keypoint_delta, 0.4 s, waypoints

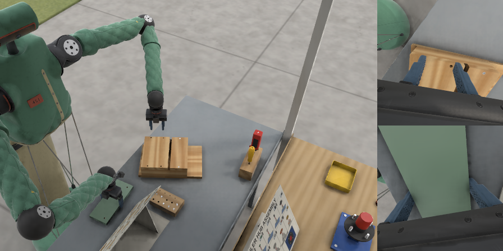R -357 1597 1048, 0 100 0, 90 0 -44, 99. L -148 1469 1443, 0 100 0, 100 0 -2, 53. Base. Camera 1612, 1 71 71, 100 -2 0

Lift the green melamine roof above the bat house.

R501493500508500496490500505 L500500500492500500508500500
